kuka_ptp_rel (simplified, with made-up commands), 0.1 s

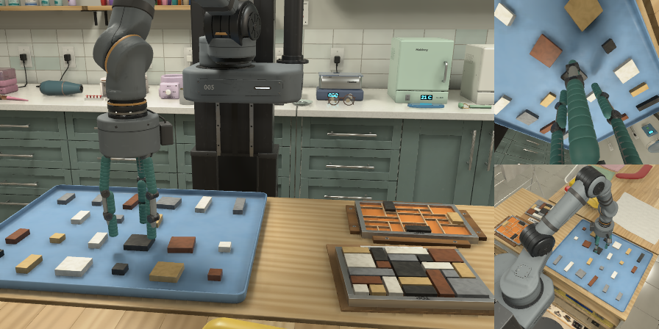R joints -16 34 49 105 -8 29 -115, 563 -80 46, 0 0 -100, 100 -1 0, 64. Torso joints 859. Base. Camera 1324 215 406, -95 -12 -30, -12 99 0

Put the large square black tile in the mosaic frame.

PTP_REL {A1 -0.05, A2 -0.09, A3 0.86, A4 -0.34, A5 0.14, A6 -0.58, A7 0.30}
